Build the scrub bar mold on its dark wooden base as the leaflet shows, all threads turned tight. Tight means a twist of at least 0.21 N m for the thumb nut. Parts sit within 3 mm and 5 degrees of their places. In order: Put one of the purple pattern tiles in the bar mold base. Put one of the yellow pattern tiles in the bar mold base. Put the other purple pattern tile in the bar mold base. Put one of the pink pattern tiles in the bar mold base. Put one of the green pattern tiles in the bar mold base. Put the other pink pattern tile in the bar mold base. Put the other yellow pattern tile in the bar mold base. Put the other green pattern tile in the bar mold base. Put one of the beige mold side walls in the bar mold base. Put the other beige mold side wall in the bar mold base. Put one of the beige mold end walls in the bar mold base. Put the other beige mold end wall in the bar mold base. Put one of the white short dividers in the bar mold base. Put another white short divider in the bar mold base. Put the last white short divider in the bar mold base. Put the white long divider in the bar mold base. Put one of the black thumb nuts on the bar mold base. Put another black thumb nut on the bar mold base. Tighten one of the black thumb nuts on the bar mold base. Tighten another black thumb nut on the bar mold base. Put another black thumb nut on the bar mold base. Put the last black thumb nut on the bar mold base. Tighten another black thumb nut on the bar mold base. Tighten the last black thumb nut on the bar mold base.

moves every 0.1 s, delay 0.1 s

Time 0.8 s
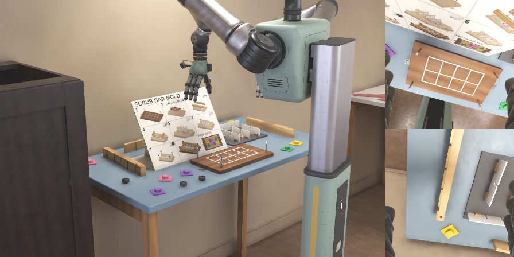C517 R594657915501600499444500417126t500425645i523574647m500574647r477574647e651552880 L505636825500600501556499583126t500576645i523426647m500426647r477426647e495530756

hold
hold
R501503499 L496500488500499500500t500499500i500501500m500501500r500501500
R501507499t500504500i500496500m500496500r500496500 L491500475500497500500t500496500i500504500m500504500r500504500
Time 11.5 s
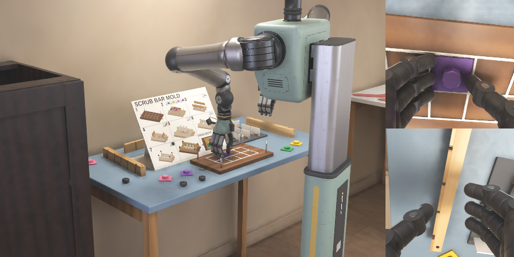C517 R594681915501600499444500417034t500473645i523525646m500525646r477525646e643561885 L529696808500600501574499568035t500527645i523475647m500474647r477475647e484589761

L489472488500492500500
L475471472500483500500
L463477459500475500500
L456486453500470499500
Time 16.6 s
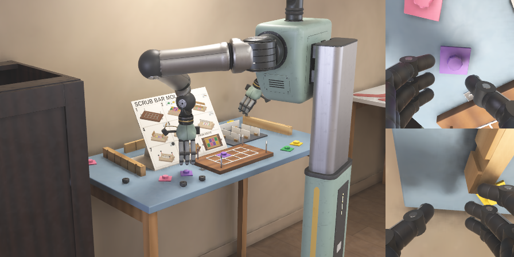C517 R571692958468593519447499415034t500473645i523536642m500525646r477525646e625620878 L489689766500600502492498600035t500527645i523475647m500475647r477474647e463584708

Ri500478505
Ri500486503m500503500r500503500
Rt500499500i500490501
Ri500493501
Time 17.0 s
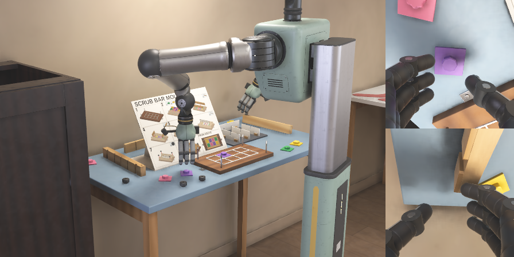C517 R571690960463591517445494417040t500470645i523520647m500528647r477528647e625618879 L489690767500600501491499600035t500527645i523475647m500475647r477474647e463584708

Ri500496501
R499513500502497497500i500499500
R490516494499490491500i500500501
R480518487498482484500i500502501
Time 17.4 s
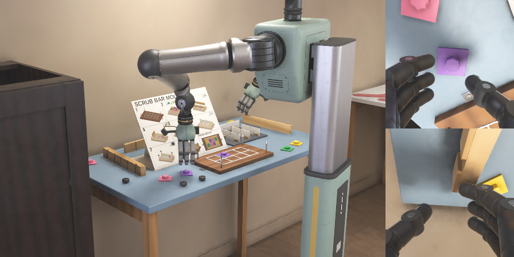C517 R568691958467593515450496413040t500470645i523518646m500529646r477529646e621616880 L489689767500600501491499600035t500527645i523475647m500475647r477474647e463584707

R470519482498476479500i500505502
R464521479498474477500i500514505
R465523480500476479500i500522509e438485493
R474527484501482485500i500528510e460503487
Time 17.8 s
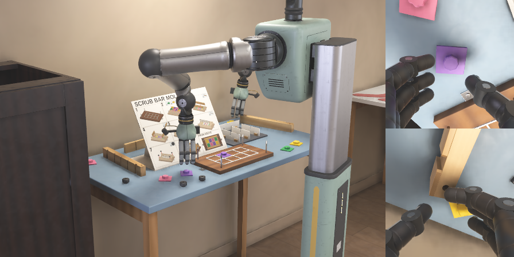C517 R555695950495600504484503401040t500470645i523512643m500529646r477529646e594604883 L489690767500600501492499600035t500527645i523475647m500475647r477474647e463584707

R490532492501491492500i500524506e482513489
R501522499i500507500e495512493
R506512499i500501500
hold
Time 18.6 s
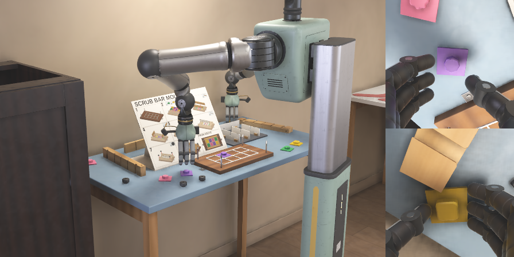C517 R551702948501600503493503400040t500469645i523528646m500527646r477528646e589607880 L489690767500600501491499600035t500527645i523475647m500475647r477474647e463584707

R506490498t500501500m500502501e512512499
R505481499501500500500r500501501e511506501
R504478498m500501500e506499502 L501499498
R502486497m500499500e501498501
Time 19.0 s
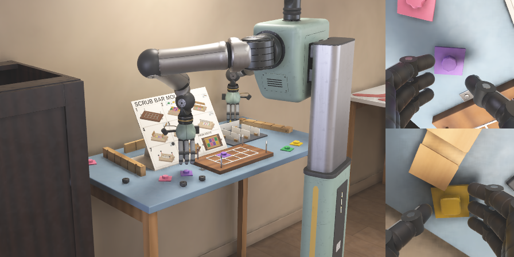C517 R552698949501600504493504400041t500470645i523529647m500529647r477529647e593610880 L489690768500600501492499600035t500527645i523475647m500475647r477474647e463584707

R501494497m500499500r500499500
Rr500499499
hold
hold
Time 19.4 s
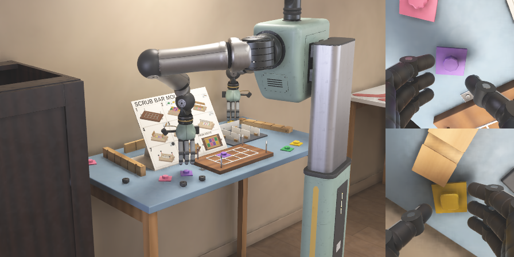C517 R552696948501600504493504400040t500470645i523529647m500528647r477528647e594610880 L489690767500600501491499600035t500527645i523475647m500475647r477474647e463584707

hold
R501497496
hold
hold
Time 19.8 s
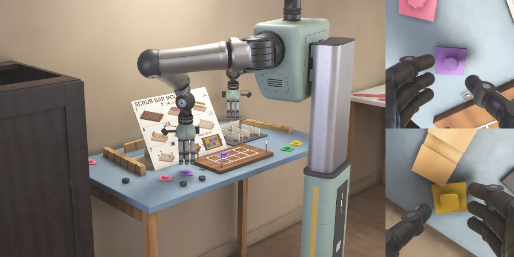C517 R552696948501600504493504400040t500470645i523529647m500528647r477528646e594610880 L489690767500600501492499600035t500527645i523475647m500475647r477474647e463584707

hold
hold
Re494491502
R500499497e490484504
Re489482504
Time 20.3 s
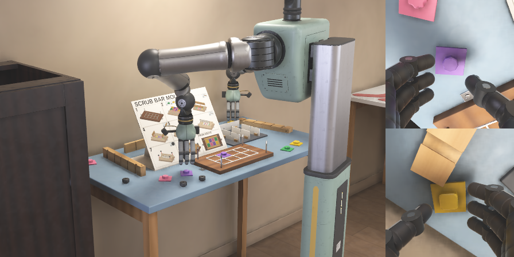C517 R552696948501600504493504400040t500470645i523529647m500528647r477528646e593607881 L489690767500600501492499600035t500527645i523475647m500475647r477474647e463584707

Re488484502
Re486483501
Re484483500
Re482483498
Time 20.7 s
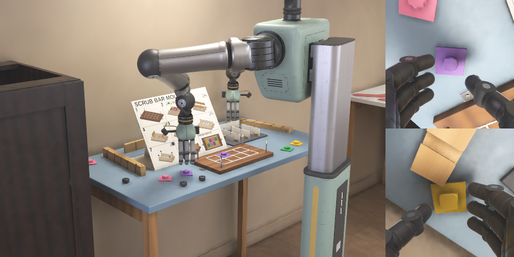C517 R552696948501600504493504400040t500470645i523529647m500528647r477528646e589603882 L489690767500600501492499600035t500527645i523475647m500475647r477474647e463584707

hold
Re492494499
hold
hold
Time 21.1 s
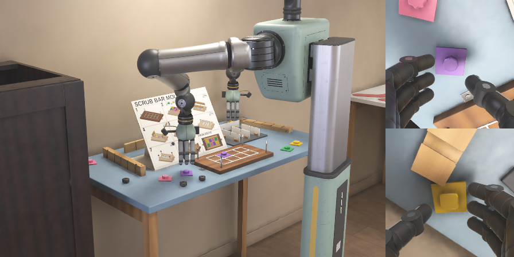C517 R552696948501600504493504400040t500470645i523529647m500528647r477528646e584597882 L489690767500600501492499600035t500527645i523475647m500475647r477474647e463584707

hold
R504496492499500500500t500502500i500497500m500497500r500498500e509508502
R507494485498500501500t500503499i500498499m500498499r500499500e523517504
R510494482498500501500t500510498i500494499m500494499r500495500e527518504
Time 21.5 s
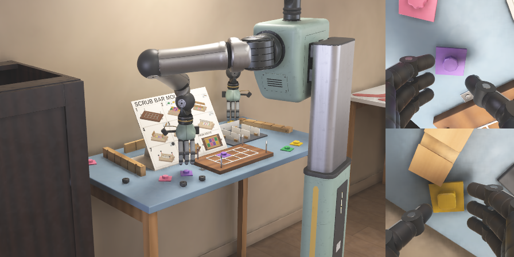C517 R553695946501600503493503400037t500471645i523527647m500526647r477527646e589601882 L489690767500600501492499600035t500527645i523475647m500475647r477474647e463584707

R510495482497500501500t500501500i500499500m500499500r500501500e521513503
R506496488t500506499i500496500m500496500r500497500
Rt500497501i500501500m500501500r500501500
hold
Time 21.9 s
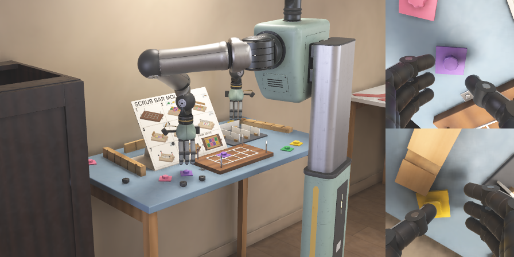C517 R555694942500600500493500400029t500476644i523524646m500523646r477525646e597606883 L489690767500600501492499600035t500527645i523475647m500475647r477474647e463584707

Rr500501500
hold
hold
Re492491501
hold
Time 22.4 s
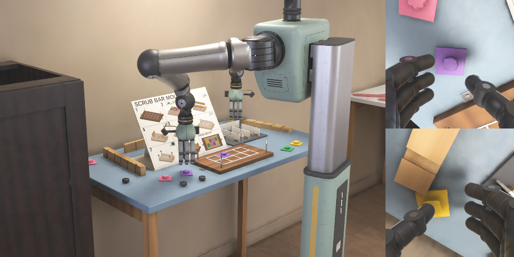C517 R555694941500600500493500400034t500473645i523526646m500525646r477526646e596604883 L489690767500600501491499600035t500527645i523475647m500475647r477474647e463584707

Re493492501
hold
Re493491502
hold
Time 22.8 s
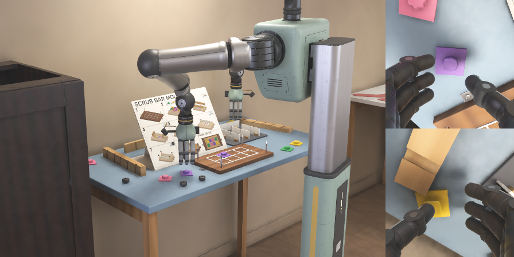C517 R555694942500600500493500400034t500473645i523526646m500525646r477526646e596602884 L489690767500600501492499600035t500527645i523475647m500475647r477474647e463584707

Re495492502
hold
Re495492502
hold
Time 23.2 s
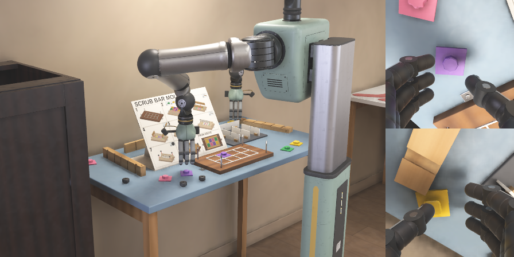C517 R555694942500600500493500400034t500473645i523526646m500525646r477526646e596599885 L489690767500600501492499600035t500527645i523475647m500475647r477474647e463584707

Re496492502
hold
Re496492502
Re496489502
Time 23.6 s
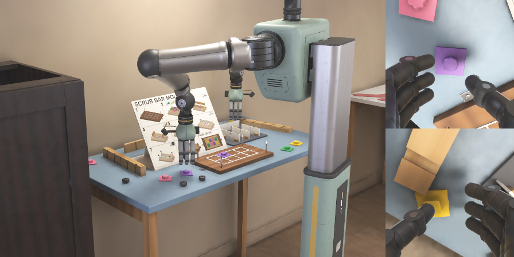C517 R555694942500600500493500400034t500473645i523526646m500525646r477526646e596596886 L489690767500600501492499600035t500527645i523475647m500475647r477474647e463584707

Re496489502
R500498497e496491501
Re495491501
Re494491501
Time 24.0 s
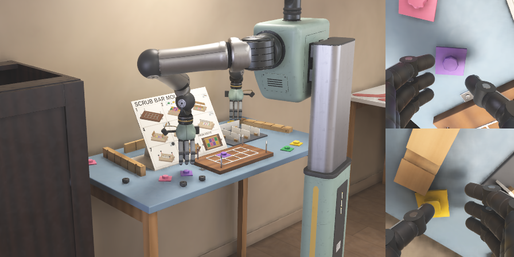C517 R555694941500600500493500400034t500473645i523526646m500525646r477526646e597590887 L489690767500600501492499600035t500527645i523475647m500475647r477474647e463584707

hold
Re495497500
R501499498
hold
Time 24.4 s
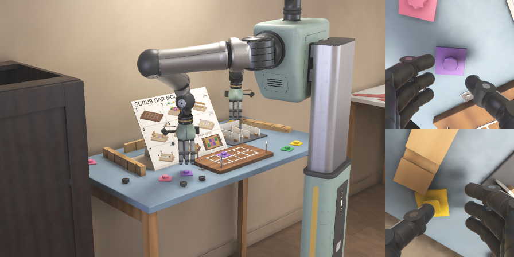C517 R555694941500600500493500400034t500473645i523526646m500525646r477526646e596588888 L489690767500600501492499600035t500527645i523475647m500475647r477474647e463584707

hold
R496500506
R492502514501499499500
R491509513
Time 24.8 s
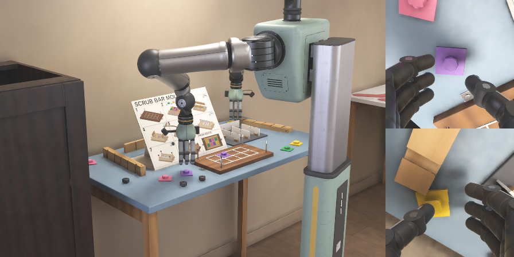C517 R554694944500600500493500400034t500473645i523526646m500525646r477526646e589591885 L489689767500600501492499600035t500527645i523475647m500475647r477474647e463584707

R493515507
R497516502
R501512499
R503507498
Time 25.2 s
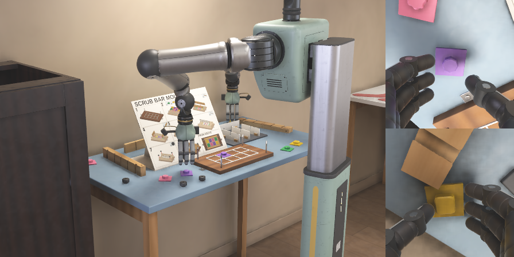C517 R551701947501600500494500400034t500473645i523526646m500525646r477526646e578602878 L489690767500600501492499600035t500527645i523475647m500475647r477474647e463584707

hold
hold
hold
L500514498
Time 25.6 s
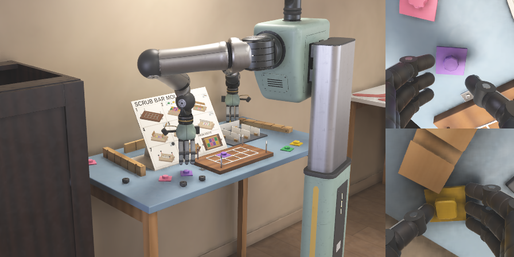C517 R552702948501600501494501400033t500474645i523526646m500525646r477526646e578602877 L489690767500600501492499600035t500527645i523475647m500475647r477474647e463584707

L501527497
L501529497
Rt500498501 L501523498
L501513499
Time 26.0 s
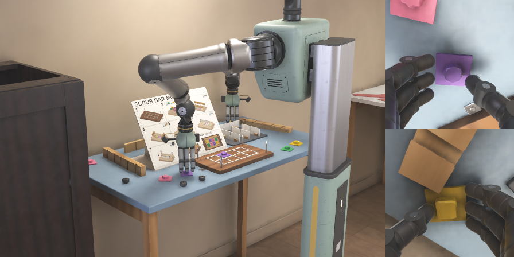C517 R552702948501600501494501400033t500474644i523526646m500525646r477526646e578602877 L489700766500600501492499600035t500527645i523475647m500475647r477474647e464591708

L501505499
hold
Lt500501501
Rt500498501 Lt500500501i500502500m500502500r500502500
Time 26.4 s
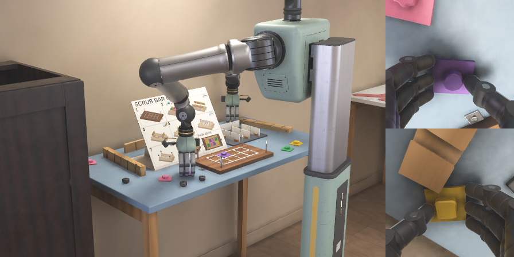C517 R552702948501600501494501400033t500474645i523526646m500525646r477526646e578603877 L489702767500600501492499600034t500526644i523475647m500475647r477474647e464592708

Lt500497501i500506500m500506500r500505500
Rt500497501 Li500501500m500502500
Lt500496501m500500499r500501500
Lt500495500
Lt500494500
Lt500494498i500504499m500503499r500504499
Li500505499
L501500497m500504500r500505499
L502489498499502500500t500493498i500505499
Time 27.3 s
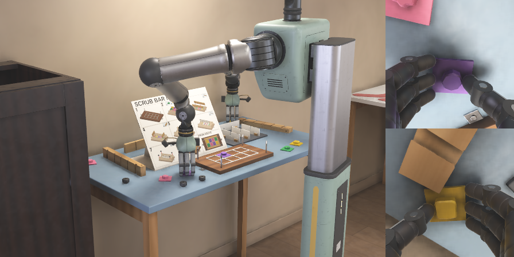C517 R552702948501600501494501400034t500473645i523526646m500525646r477526646e578603877 L489701767500600501492499600030t500524645i523476647m500477646r477477646e464592708

L505476502500504500500m500503500r500504499
Rt500496500 L519467514500510500500t500492498i500504499
L535467525500516500500e500484537
L546476533500521500500t500490497i500505499m500504499r500505499e505489554
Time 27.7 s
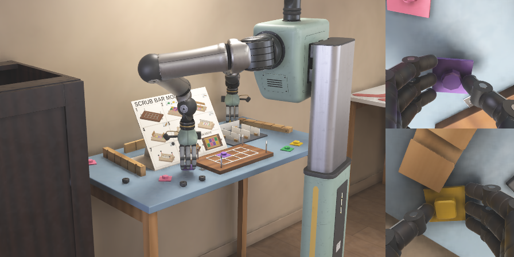C517 R551702947501600501494501400035t500472645i523526646m500525646r477526646e578603877 L495691770500600501503499600028t500523645i523477647m500477647r477477647e464586715

L551486536500524500500
Rt500499501 L553494537499526500500t500489496i500506498m500505498r500506498
L553498538500527500500e524497568
L553500537500527500500t500487496i500507498m500506498r500507498e530491567
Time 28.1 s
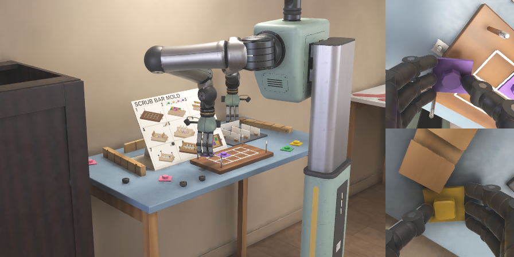C517 R552702948501600501494501400035t500472645i523526646m500525646r477526646e578602877 L517686786501600500538499593028t500523645i523477647m500477646r477477647e471584743

L553500537500526500500e534492562
L552502536500522499500t500485495i500508498m500507498r500508498
Rt500499501 L548506533501518500500
L534511523501512500500t500484494m500508498r500509498
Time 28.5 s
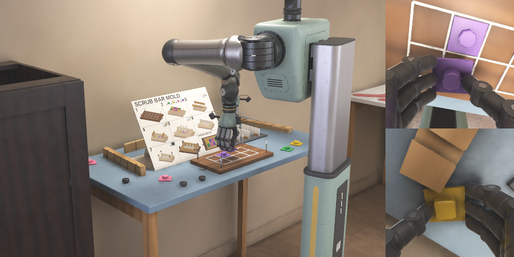C517 R552702948501600501494501400034t500473645i523526646m500525646r477526646e578602877 L537687800501600500566500575028t500523645i523477647m500477646r477477647e484583762

L519514512501506500500
L507509504501502499500t500482493i500510497m500509497r500510497
L502503500
Rt500498501 L500500499500500500500t500480492m500510497r500511496
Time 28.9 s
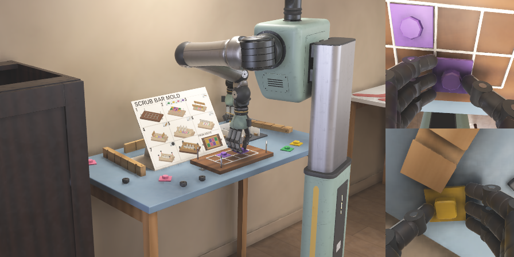C517 R552702948501600501494501400034t500473645i523526646m500525646r477526646e578602877 L547692807501600501575499567028t500523645i523477647m500477646r477477647e493587771

hold
Lt500479491i500511496m500511497r500512496
L500500499
L501506499t500477490i500512496m500512496r500513496
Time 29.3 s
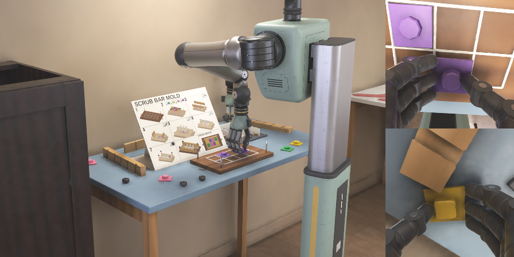C517 R552702948501600501494501400034t500473645i523526646m500525646r477526646e578602877 L547692807501600500575499567028t500523645i523477647m500477646r477477647e493587771

Rt500498500 L501512499500500501500
L501511499t500476490i500513496m500513496r500514496
L501506499t500475489i500514496
L501503499
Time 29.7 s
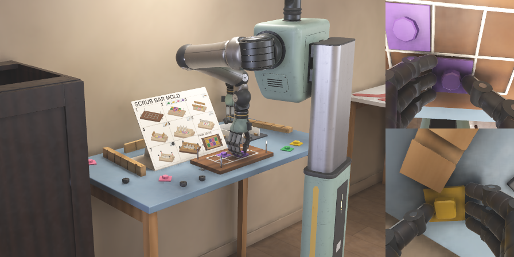C517 R552702948501600501494501400034t500473645i523526646m500525646r477526646e578602877 L548696807500600500575500567028t500523645i523477647m500477646r477477647e494590772

Lt500473488i500515495m500514496r500515495
L500501499
Lt500472487m500515495r500516495
hold
Lt500470486i500516494m500516495r500517494
Rt500501500i500499500m500499500r500499500
Rt500505500i500496500m500496500r500496500 Lt500477490i500512496m500512496r500512496
Lt500492497i500504499m500504499r500504499
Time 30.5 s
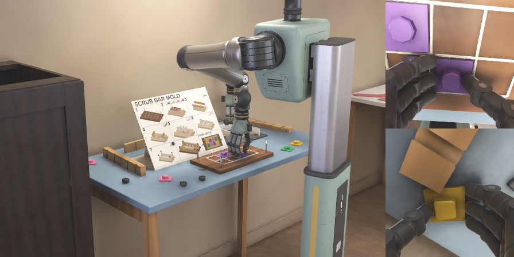C517 R552702948501600501494501400034t500472645i523526646m500525646r477526646e578602877 L548697807500600500575500567028t500523645i523477647m500477646r477477647e495590772

Rt500505500i500496500m500496500r500496500 Lt500503500i500498500m500498500r500498500
Rt500501500i500496500m500496500r500495500 Lt500504500i500497500m500497500r500497500
Rt500499500i500496500m500496500 Lt500505500
Rt500506498i500498499m500498499r500498499 Lt500503500i500497500r500497500
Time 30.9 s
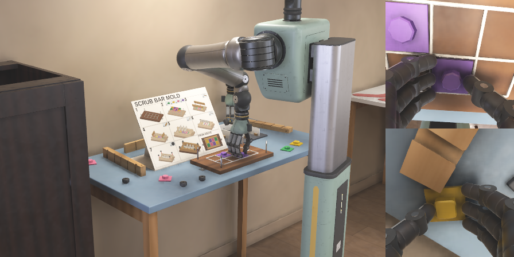C517 R552702948501600501494501400029t500474645i523521646m500521646r477521647e578602877 L548697807500600500575500567032t500525645i523476647m500475646r477476647e495590772

Rt500520493i500493497m500493497r500492497
Rt500531486i500487495m500487495r500487495
Rt500534484i500485495m500485495r500485495 Lt500501501
R502498496m500484495 L500498498
R502487496 L499488498501498500500
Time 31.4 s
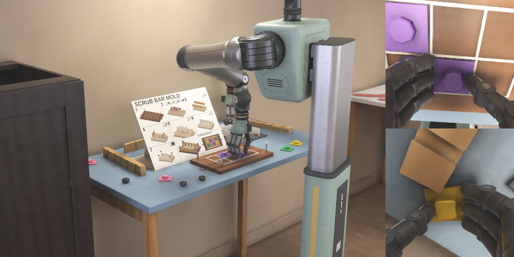C517 R552702948501600501494501400028t500475645i523521646m500521646r477521646e578602878 L548697807500600500575500567035t500527645i523474646m500474647r477474647e494590772

R503476494500499500500 L497478497501496500500i500501500
R503470488500498500500e527465520 L491478491500492500500t500499500r500501500
R503469482500496500500 L485482487500488500500
R503468479500496500500 L482484484500485500500
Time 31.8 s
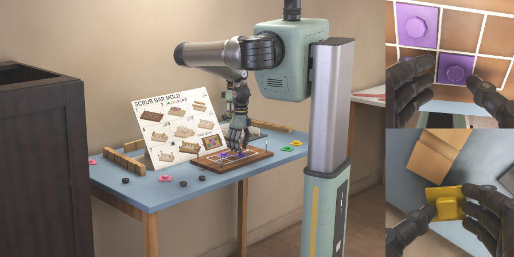C517 R552693945501600501496501400028t500476645i523522646m500522647r477522647e590588886 L545689806500600501568499573036t500528645i523475646m500474647r477474647e489585768

R503473475500496500500 L479485483500484500500e482489481
R502478465500495500500 L471489479499478500500e481481479
R502482454499493500500 L464493474499471500500e476483470
R504487445499491500500 L460495471500466500500
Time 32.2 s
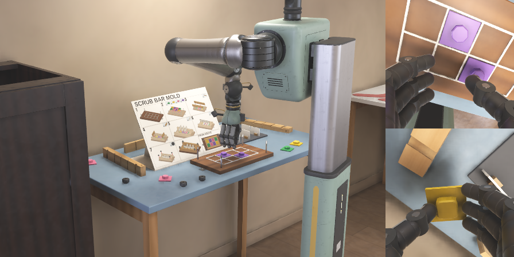C517 R553683936500600502501502400028t500476645i523522646m500522647r477522647e604581890 L536684799500600501549500587035t500527645i523475646m500474647r477475646e483580761

R505492438500490500500 L458497468500462500500
R505496435500489500500 L458499468500459500500
R505498434499488500500 L459500469500459500500
R505500434499488500500 L459500470500459500500
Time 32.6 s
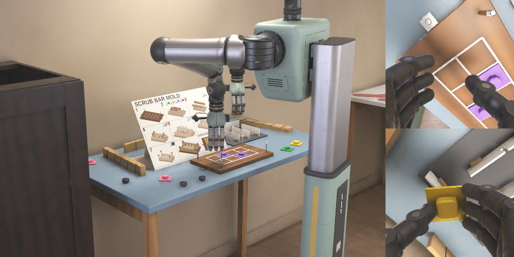C517 R554679908500600502518502402028t500476645i523522646m500522647r477522647e621578890 L515683785500600501487499599035t500527645i523475646m500474647r477475646e468579736

R505501434499488499500e503499500 L459500470500458500500
R505500435499488499500e495499500 L460500470500459500500e491499452
R505499435499487500500e492502500 L458500469499459500500e494497453
R505499435499487500500e487503500 L456500467499459500500e497498452
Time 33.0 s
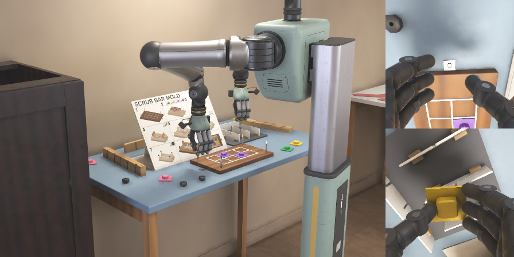C517 R555680880500600502536502407028t500476645i523522646m500522647r477522647e621578890 L497683773500600501432499573035t500527645i523475646m500474647r477475646e463579714

R505500434499488500500e478503500 L454501466500460501500e500498450
R505500435499489500500 L454503466500464501500
R505500435500489500500 L456506467500470500500
R505501435500489500500e450500494 L466510475500479500500
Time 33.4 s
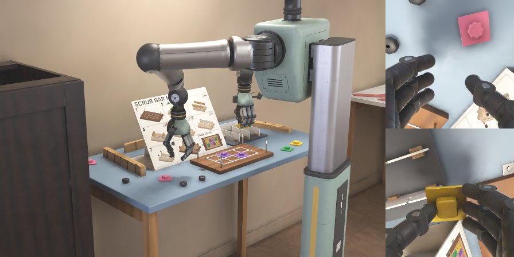C517 R557680855500600501550501413028t500476645i523522646m500522647r477522647e614579890 L479684761499600500405499530035t500527645i523475646m500474647r477475646e463578698

R505503435499490500500e440499489 L481515486500488501500e504511487
R505510440499492499500 L493512495e501510497
R505519443500493499500 L499506499500499500500e500505501
R504523459500495500500 Le500502501
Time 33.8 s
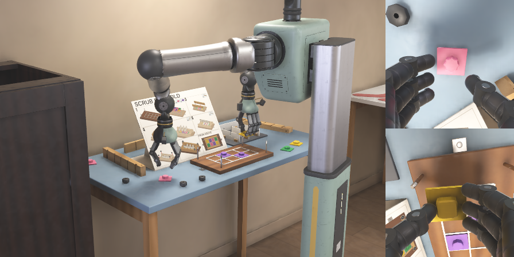C517 R558683825500600501563501422028t500476645i523522646m500522647r477522647e582584883 L469689753499600500400499509035t500527645i523475646m500474647r477475646e465582689

R504525478499497500500
R502518493
R502508499500499501500
R501501501
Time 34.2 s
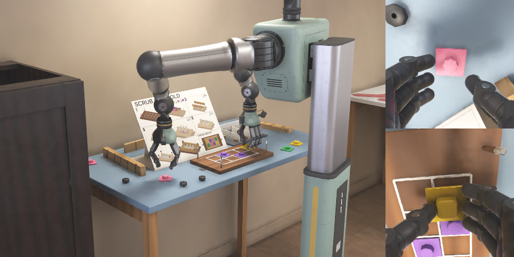C517 R559692816500600501566501425028t500476645i523522647m500522647r477522647e577591880 L469690753500600500400500509035t500527645i523475646m500474647r477475646e465583689

hold
L500499499
hold
hold
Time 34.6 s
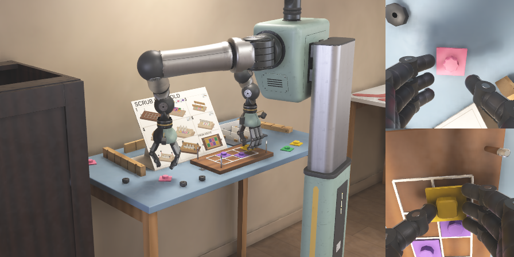C517 R559692816500600501566501425028t500476645i523522647m500522647r477522647e577591880 L469689753500600500400500509035t500527645i523475646m500474647r477475646e465582689

R501500501
hold
hold
R502500500 L501501500
